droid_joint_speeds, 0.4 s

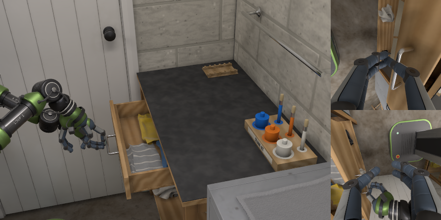R joints -45 -16 119 -25 -77 -135, 330 -30 843, -7 0 -100, -100 1 7, 26, tips 0 -22 146, 12 21 147, -12 21 146. L joints -27 -24 88 -104 -26 -66, 414 142 708, 54 0 -84, 84 0 54, 0, tips 0 4 144, 12 -4 147, -12 -4 146. Torso joints 658. Base. Camera 428 -1163 1649, 17 83 -53, 97 -22 -5

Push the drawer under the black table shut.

[0.00, 0.00, 0.00, 0.00, 0.00, 0.00, 0.80, 0.000, 0.000, 0.000, 0.000, 0.000, 0.000, 0.000, 0.000, 0.000, 0.21, 0.24, -0.18, -0.18, 0.19, 0.10, 1.00, 0.000, 0.000, 0.000, 0.000, 0.000, 0.000, 0.000, 0.000, 0.000, 0.000, 0.000, 0.000, 0.000]
